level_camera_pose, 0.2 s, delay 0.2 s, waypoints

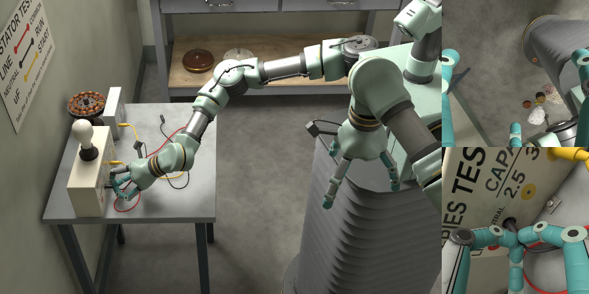R -342 1113 1010, -86 50 0, 50 86 0, 2, tips 0 -5 130, 11 6 132, -7 6 132. L 244 734 679, 0 100 0, -29 0 96, 142, tips 0 82 147, 71 -41 147, -71 -41 147. Base. Camera 1160, -1 69 73, 100 2 0
R415778503414550500550586500002t500500500i500500500m500500500 L561684420500600500471500596142t500500500i500500500m500500500 B500500500

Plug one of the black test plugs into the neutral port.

R415778503414551500551586500000t500501499i491496495m508494495 B500501500
